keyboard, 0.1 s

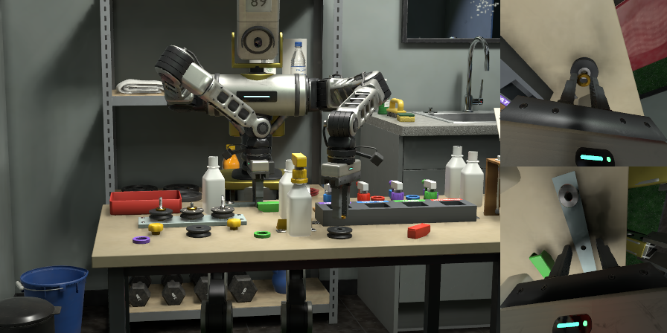R 21 451 2204, 0 100 0, -13 0 99, 46. L 212 406 1852, 0 100 0, -56 0 -83, 25. Base. Camera 464, 0 16 99, 100 0 0

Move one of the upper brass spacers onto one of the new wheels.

L> f6 x24
